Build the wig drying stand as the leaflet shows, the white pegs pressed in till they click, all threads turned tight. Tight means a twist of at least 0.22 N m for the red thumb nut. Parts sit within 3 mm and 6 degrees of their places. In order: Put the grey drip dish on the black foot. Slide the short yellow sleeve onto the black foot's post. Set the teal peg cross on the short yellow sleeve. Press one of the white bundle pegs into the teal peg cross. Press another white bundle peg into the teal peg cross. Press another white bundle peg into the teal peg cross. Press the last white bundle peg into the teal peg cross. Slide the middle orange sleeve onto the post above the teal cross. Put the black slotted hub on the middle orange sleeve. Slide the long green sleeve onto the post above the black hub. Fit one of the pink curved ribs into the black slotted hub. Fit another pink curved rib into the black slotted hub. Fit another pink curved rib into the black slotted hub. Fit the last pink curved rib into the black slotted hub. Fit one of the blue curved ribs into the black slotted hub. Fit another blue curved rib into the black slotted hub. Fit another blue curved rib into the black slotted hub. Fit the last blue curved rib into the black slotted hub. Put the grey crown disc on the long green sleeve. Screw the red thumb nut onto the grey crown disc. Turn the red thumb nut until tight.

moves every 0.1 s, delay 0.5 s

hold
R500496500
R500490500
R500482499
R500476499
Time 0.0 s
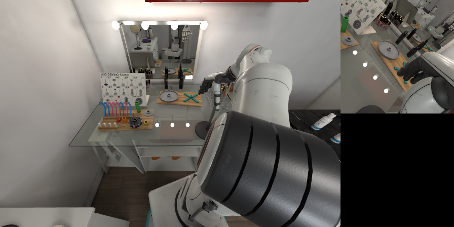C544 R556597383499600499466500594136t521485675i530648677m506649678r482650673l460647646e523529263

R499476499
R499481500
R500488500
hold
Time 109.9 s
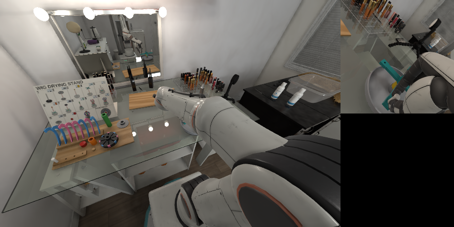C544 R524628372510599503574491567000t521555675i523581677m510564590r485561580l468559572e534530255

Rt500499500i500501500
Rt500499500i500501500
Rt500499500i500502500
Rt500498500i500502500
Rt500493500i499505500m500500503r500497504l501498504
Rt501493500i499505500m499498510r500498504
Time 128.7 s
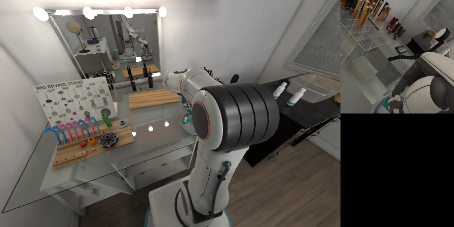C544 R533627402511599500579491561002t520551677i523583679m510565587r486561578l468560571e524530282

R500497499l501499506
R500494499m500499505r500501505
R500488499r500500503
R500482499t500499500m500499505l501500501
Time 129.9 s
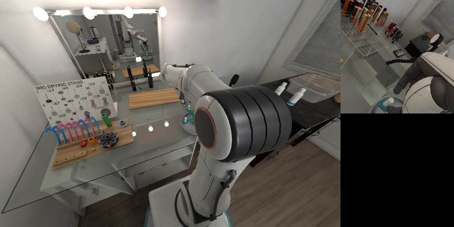C544 R527616400510600502578491562024t521535677i521598678m509562605r486557594l470556584e525529277

R438509485504494507500
R439509485503494507500
R438509484503494507500
R439509484503494508500
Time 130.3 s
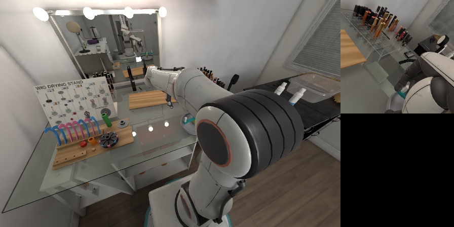C544 R502618395503600509574492567028t521532677i522601678m508562606r486557594l470556585e525529274

R440509481503494508500
R442508477503494508500
R444509471503494508500
R446509467503493508500
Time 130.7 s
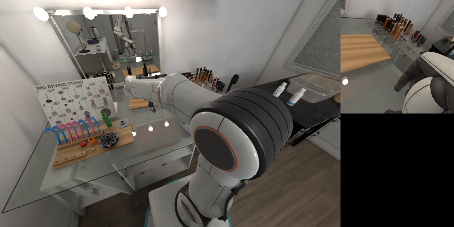C544 R474621388494599515569493572028t521532677i522601678m508562606r486557594l470556585e523529275

R447509465503493507500
R448509464502494507500
R449509463502494508500
R449509463502493508500
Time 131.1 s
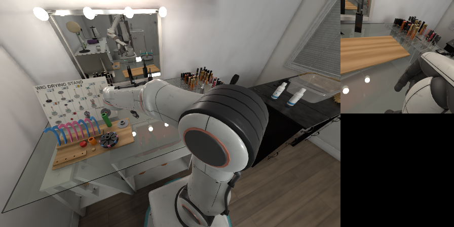C544 R448625378483597520563495577028t521532677i522601678m508562606r486557594l470556585e519529277

R448509463502493508500
R448509464502493508500
R452508467502494507500
R458507471501495506500
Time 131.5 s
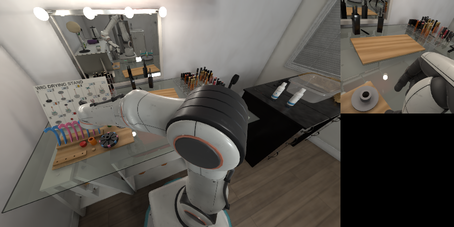C544 R424629362472593523556497582028t521532677i522601678m508562606r486557594l470556585e513530277

R469505478500496505500
R480503486500496504500
R491501493
R498500498
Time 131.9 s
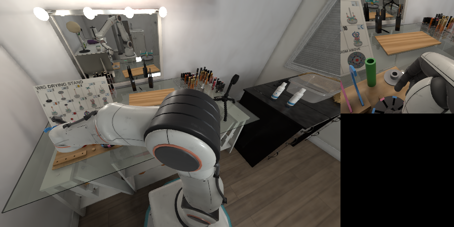C544 R401633347461589524549498587028t521532677i522601678m508562606r486557594l470556585e504532276

hold
hold
hold
hold
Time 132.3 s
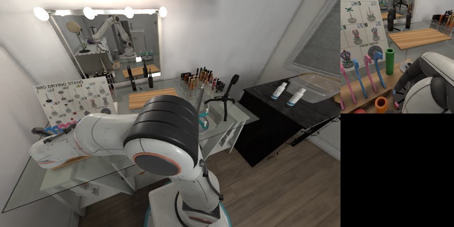C544 R391634340456587523545499589028t521532677i522601678m508562606r486557594l470556585e499534275

hold
R501499501
hold
hold
R499501501
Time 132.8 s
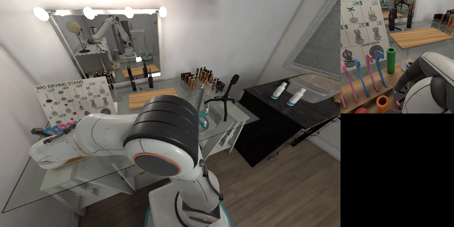C544 R391635340456587523545500589028t521532677i522601678m508562606r486557594l470556585e499533276

R497503503
R494507504
R491510505
R490513506500501501500
R491513506
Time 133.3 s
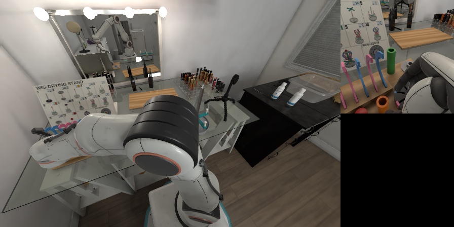C544 R391635340456587522545500589028t521532677i522601678m508562606r486557594l470556585e499534276

R494510504
R497508502
R499505500
R500503500
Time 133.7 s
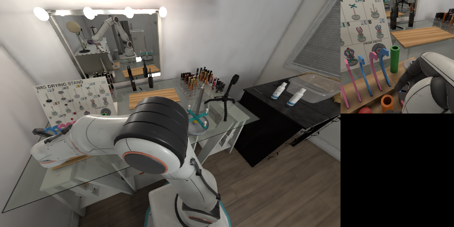C544 R387640342456587523546500589028t521532677i522601678m508562606r486557594l470556585e493536277

hold
hold
Rt500504500i499497500
Rt500507500i499495500
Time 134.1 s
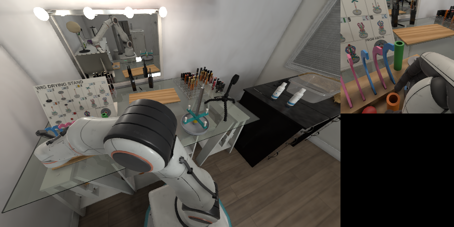C544 R385644343455586523546500589028t521532677i522601678m508562606r486557594l470556585e490538278

Ri499495500
Rt500505500i500494500
Rt500505500i500494500
Rt500505500i500493500
Rt500505500i501493500
